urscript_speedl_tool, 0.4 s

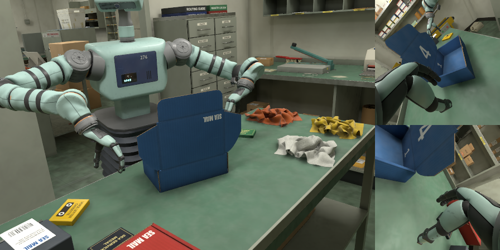R -249 383 818, -3 99 -10, 91 -2 -41, 76, tips 12 -5 105, 17 83 105, 3 84 105. L 141 363 1126, -14 99 -7, 59 14 80, 44, tips 12 -11 104, 18 -67 105, 4 -67 105. Base. Camera 510, -2 32 95, 100 7 0

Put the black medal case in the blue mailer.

speedl(in_tool([-0.175, 0.121, 0.046, 0.08, -0.11, 0.36]), a=5) # right
rq_move(17) # right
set_thumb([0.000, 0.000, 0.000]) # right
set_index([0.000, 0.000, 0.000]) # right
set_middle([0.000, 0.000, 0.000]) # right
speedl(in_tool([-0.001, 0.000, 0.000, 0.00, 0.00, 0.00]), a=5) # left
rq_move(117) # left
set_thumb([0.000, 0.000, 0.000]) # left
set_index([0.000, 0.000, 0.000]) # left
set_middle([0.000, 0.000, 0.000]) # left
set_base([0.000, 0.000, 0.000])
